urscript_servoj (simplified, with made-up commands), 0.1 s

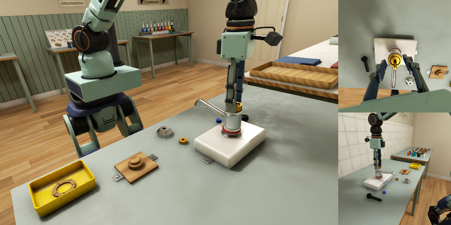R joints -26 40 -16 80 12 61 170, 586 155 150, 1 0 -100, 31 -95 0, 57. Torso joints 384. Base. Camera 862 -307 374, -70 57 -44, 65 75 -6
servoj([-0.4521, 0.6913, -0.2805, 1.4008, 0.2029, 1.0688, 2.9617])
rq_move(150)
set_torso([0.384])
set_base([0.000, 0.000, 0.0000])

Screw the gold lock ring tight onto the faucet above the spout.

servoj([-0.4425, 0.6911, -0.2670, 1.3982, 0.1936, 1.0688, 2.9096])
